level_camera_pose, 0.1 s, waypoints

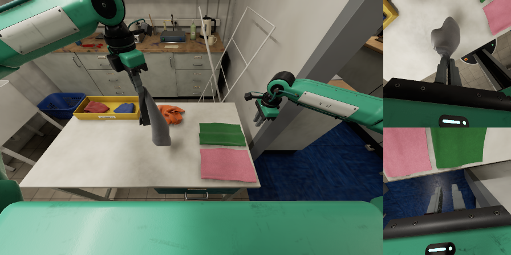R 318 471 404, 1 100 1, -1 -1 100, 20. L -176 254 367, 0 100 0, 72 0 -69, 4. Base. Head 0 52. Camera 1516, 0 79 62, 100 0 0
R579618351501600501499499600020 L456564342500600500572500431004 B500500500 E500500

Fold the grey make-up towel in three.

L456564342500600500572500430000 E505500
